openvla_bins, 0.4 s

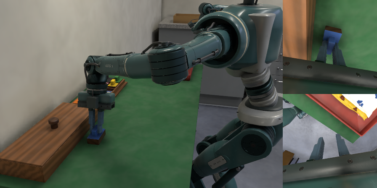R 338 -257 1480, -1 92 39, -55 -33 77, 31. L -149 115 873, -4 99 16, 98 7 -19, 15. Base. Camera 490, 0 -92 -40

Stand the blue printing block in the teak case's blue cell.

128 128 128 128 128 128 72 127 93 118 128 128 128 0 128 128 128
